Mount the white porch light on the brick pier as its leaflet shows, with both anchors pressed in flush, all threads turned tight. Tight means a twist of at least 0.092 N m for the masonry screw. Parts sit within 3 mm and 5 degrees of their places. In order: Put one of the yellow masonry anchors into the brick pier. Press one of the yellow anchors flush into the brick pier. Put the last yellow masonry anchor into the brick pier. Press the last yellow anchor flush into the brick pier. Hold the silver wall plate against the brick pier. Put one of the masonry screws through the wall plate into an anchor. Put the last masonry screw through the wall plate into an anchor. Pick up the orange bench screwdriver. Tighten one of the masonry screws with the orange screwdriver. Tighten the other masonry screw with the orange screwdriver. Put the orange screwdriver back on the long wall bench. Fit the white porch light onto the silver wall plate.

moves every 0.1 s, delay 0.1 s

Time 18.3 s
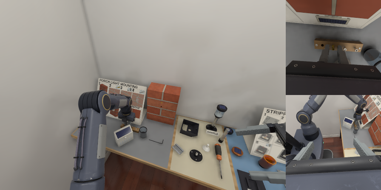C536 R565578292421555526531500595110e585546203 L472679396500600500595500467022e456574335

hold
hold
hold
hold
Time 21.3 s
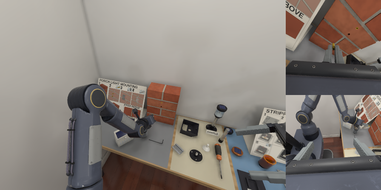C536 R565578292421555526531500595110e585546203 L518650395541532585579441484007e458563327

L519492506513494488500
L518493507513494489500
L518492508513493489500
L517493507512494489500
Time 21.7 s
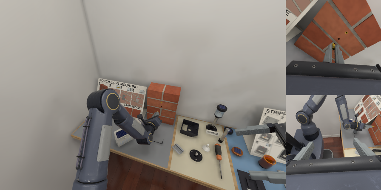C536 R565578292421555526531500595110e585546203 L526647399535509593570432480007e467574335

L510496504508496493500
hold
hold
L499499499
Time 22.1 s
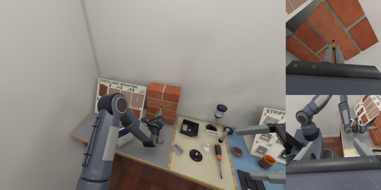C536 R565578292421555526531500595110e585546203 L529646400532500595567429477007e471579337

hold
hold
hold
L498499499
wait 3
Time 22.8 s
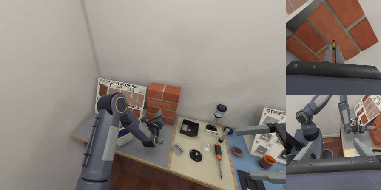C536 R565578292421555526531500595110e585546203 L528646400532500595567429477007e471578337

L502499507
L505499515
L505500516500501501500
L504499513
